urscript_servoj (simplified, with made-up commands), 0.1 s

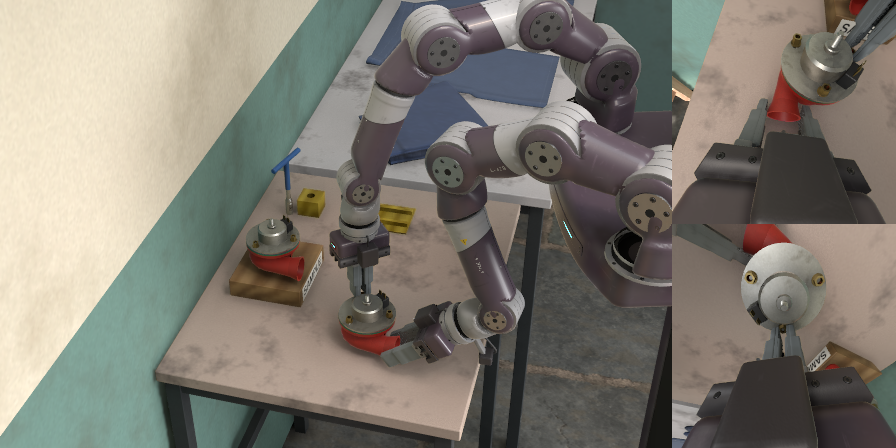R joints -12 51 34 75 1 20 -101, 463 -104 78, 0 1 -100, 93 36 0, 9. L joints -34 79 25 101 10 -77 5, 408 2 27, 74 -29 -61, -37 -93 -1, 46. Torso joints 841. Base. Camera 506 1338 1269, 0 -81 -59, -100 2 -3
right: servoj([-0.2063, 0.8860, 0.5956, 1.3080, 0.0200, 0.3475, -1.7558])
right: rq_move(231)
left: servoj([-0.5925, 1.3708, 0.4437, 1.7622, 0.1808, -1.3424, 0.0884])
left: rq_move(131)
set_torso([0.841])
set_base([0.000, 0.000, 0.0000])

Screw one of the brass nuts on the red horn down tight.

right: servoj([-0.2073, 0.8708, 0.6064, 1.3312, 0.0160, 0.3260, -1.2163])
right: rq_move(255)
left: servoj([-0.5910, 1.3714, 0.4425, 1.7612, 0.1785, -1.3369, 0.0912])
left: rq_move(152)
set_base([0.000, 0.000, 0.0003])
